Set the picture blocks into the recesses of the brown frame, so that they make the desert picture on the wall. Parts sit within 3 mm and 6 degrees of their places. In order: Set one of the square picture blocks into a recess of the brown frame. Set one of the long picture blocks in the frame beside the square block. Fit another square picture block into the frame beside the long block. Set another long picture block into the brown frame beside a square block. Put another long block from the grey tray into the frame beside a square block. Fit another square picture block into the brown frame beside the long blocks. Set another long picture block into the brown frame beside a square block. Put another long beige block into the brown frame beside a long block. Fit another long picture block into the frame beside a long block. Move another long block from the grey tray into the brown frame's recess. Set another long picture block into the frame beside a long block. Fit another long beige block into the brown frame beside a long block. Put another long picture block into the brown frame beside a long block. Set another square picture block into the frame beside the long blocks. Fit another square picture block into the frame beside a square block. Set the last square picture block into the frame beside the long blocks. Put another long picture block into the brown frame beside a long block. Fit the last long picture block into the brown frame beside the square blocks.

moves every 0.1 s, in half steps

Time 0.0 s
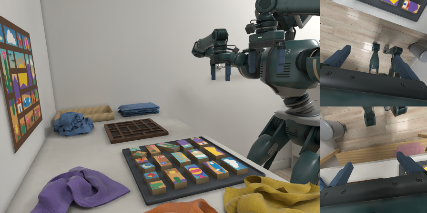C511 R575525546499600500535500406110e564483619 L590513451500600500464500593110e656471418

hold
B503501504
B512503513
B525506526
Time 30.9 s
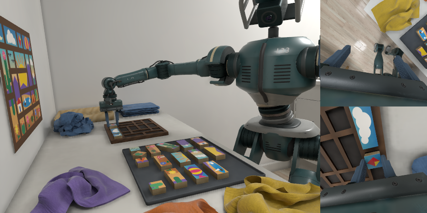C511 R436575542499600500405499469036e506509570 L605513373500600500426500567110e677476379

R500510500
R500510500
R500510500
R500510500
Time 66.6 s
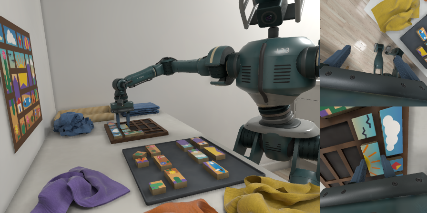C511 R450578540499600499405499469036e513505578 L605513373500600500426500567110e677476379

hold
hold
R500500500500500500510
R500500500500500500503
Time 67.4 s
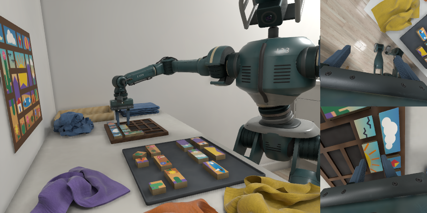C511 R450574540499600499405499469039e513504579 L605513373500600500426500567110e677476379

R526468474500500500508
R542478459
R556488444
R565494432
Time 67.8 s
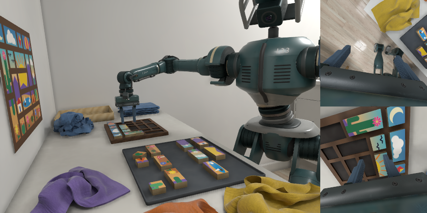C511 R458569532499600499405499469047e515503580 L605513373500600500426500567110e677476379

R572498428
R574500424
R574500424
R574502424
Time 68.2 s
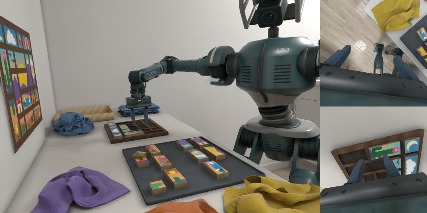C511 R473568516499600500405499469047e514504579 L605513373500600500426500567110e677476379

R572502425499502498500
R572500425
R573500427
R575500426
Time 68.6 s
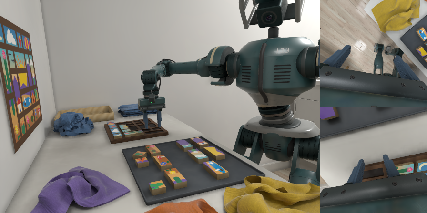C511 R491569498499600499405499470047e508507573 L605513373500600500426500567110e677476379

R572500425
R574500424e457528432
R572502425
R572508425
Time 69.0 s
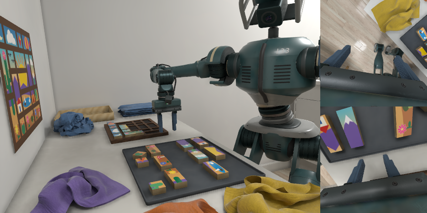C511 R506569482499600499405499470047e499514559 L605513373500600500426500567110e677476379

R568516430
R561522438
R547522452
R531520468
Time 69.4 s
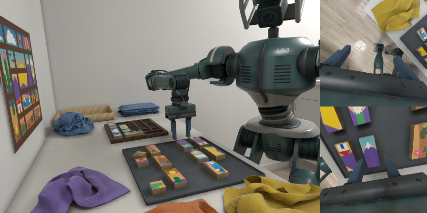C511 R518573470499600499405499470047e494521542 L605513373500600500426500567110e677476379

R517514483
hold
R502502499
hold
hold
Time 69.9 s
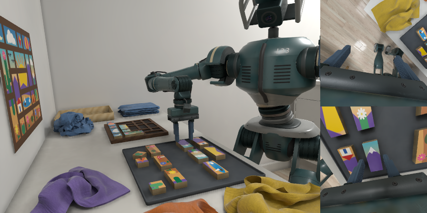C511 R520575468499600499405499470047e494523539 L605513373500600500426500567110e677476379

R500510500
R500518500
R500522500
R500520500500502500485
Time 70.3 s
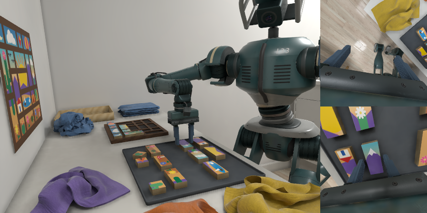C511 R520578468499600499405499470047e494524539 L605513373500600500426500567110e677476379

R500514500
hold
R500502500
hold
hold
R500502500500500500495
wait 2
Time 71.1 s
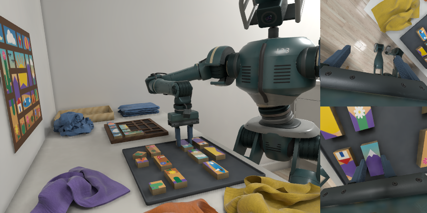C511 R520579468500600499404499471036e494524539 L605513373500600500426500567110e677476379

R500480500
R498460501
R493450507500508500500
R484452519500518500500
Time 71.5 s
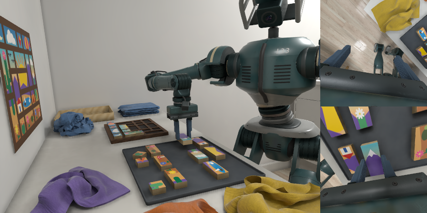C511 R519571469499600499403499475036e494522540 L605513373500600500426500567110e677476379

R470462538502526499500
R457474557502534499500
R446488572500538500500
R438496582501538502500
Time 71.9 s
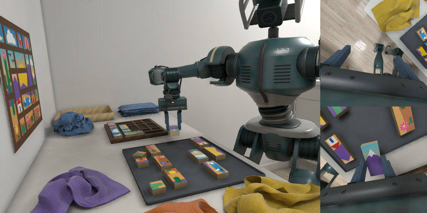C511 R509567482500600499400500499036e497516554 L605513373500600500426500567110e677476379

R435500585501538502500
R433500586500538500500
R433500586500536500500
R436500586500536500500
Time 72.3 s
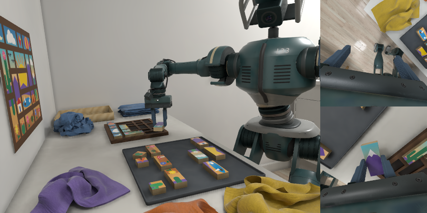C511 R497567498499600499403500524036e508507573 L605513373500600500426500567110e677476379

R435500585501538502500
R433500586501538502500e544474542
R433500586500538500500e540484536
R433500586500538500500e534486527
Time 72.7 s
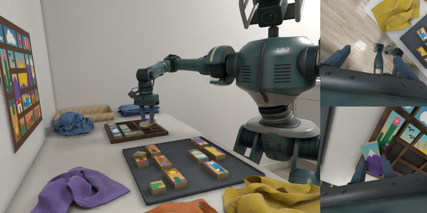C511 R483567517499600499413500550036e518502583 L605513373500600500426500567110e677476379

R435500585500538500500
R436500586501538502500
R434500588501538502500
R433500586501536502500
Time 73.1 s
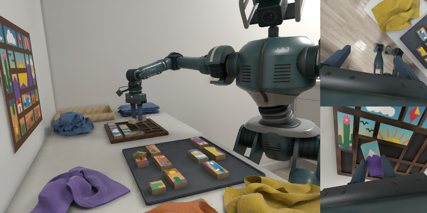C511 R469567535499600499430500572036e523499587 L605513373500600500426500567110e677476379

R435500585500536500500
R435502585500538500500
R441508576501538502500
R450516564501536502500
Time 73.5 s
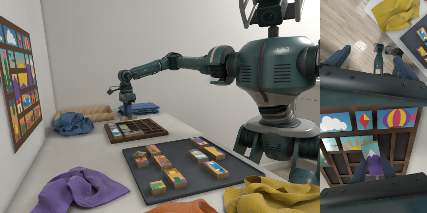C511 R455568553499600499453500588036e522499586 L605513373500600500426500567110e677476379

R465524544501530502500
R478530528501522502500e487514492
R491530511500512500500
R498524504500504500500
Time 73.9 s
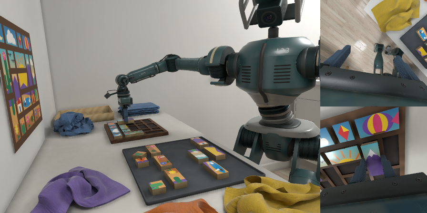C511 R450574560499600500469500595036e520501584 L605513373500600500426500567110e677476379

R501514502
hold
hold
hold
R499502498
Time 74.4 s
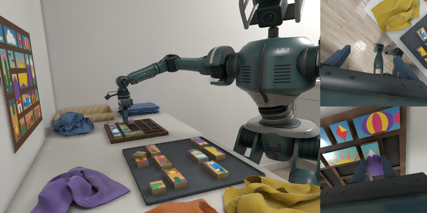C511 R450575560499600500469500595036e519501584 L605513373500600500426500567110e677476379

R499506498499502498500
R502510499
R502510499
R500510500
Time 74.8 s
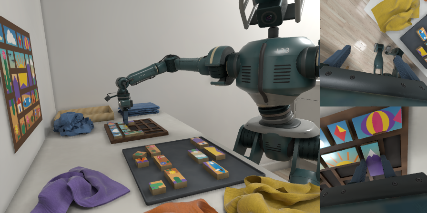C511 R450577560499600499469500595036e519501583 L605513373500600500426500567110e677476379

R500510500
hold
hold
hold
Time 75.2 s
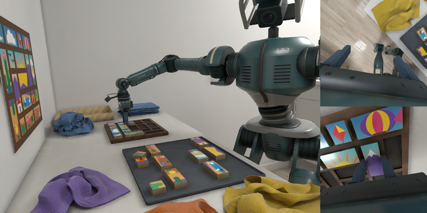C511 R450578560499600500469500595036e518501583 L605513373500600500426500567110e677476379

R500500500500500500510
R500500500500500500503
R500492500
R499478498
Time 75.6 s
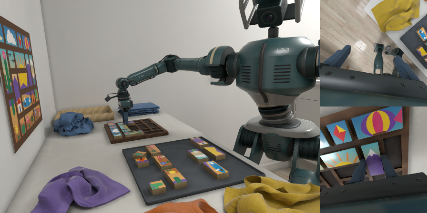C511 R450577560499600500469500595039e519501583 L605513373500600500426500567110e677476379

R502466496500498500500
R510462486500494500500
R521466468500488500508
R533476450500482500500
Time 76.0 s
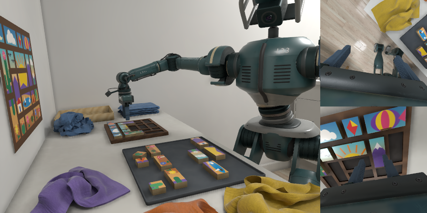C511 R453570555499600500463500593047e521500585 L605513373500600500426500567110e677476379

R547486431500474500500
R556494417499468498500
R561498409499466498500e496508498
R561502406500466500500
